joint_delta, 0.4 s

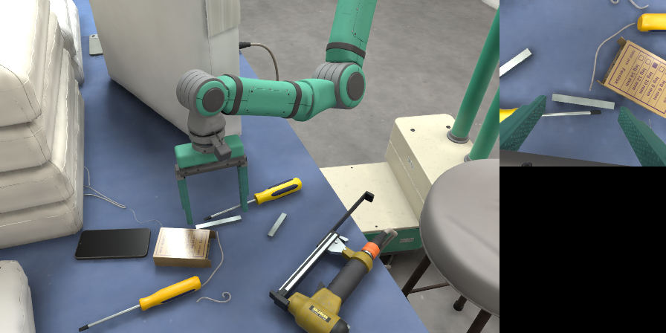R joints -71 38 39 86 -15 -111 -68, 488 496 35, -3 17 -98, 99 16 0, 109. Camera 485 1129 755, -8 -72 -68, -99 12 -1

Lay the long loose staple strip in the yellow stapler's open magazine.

R502485503495510517500500
